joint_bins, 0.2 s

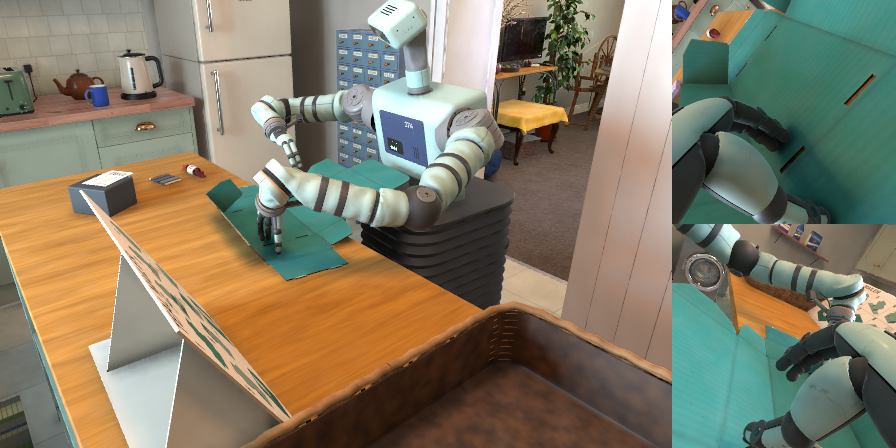R joints 52 74 -30 128 128 -55 7, 401 -104 101, -17 44 -88, 41 85 34, 50, tips 13 8 104, 18 70 105, 3 70 105. L joints 74 40 -37 70 128 -104 -25, 588 115 15, 0 0 -100, 10 99 0, 64, tips 13 -2 105, 18 -77 106, 3 -78 105. Torso joints 175. Base. Camera 1008 1057 522, -48 -77 -41, -84 54 -1

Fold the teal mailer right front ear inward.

157 113 112 106 130 100 127 98 128 135 128 128 121 128 128 121 128 129 130 128 130 130 127 131 210 128 130 128 128 127 128 128 126 128 128 128 128 128
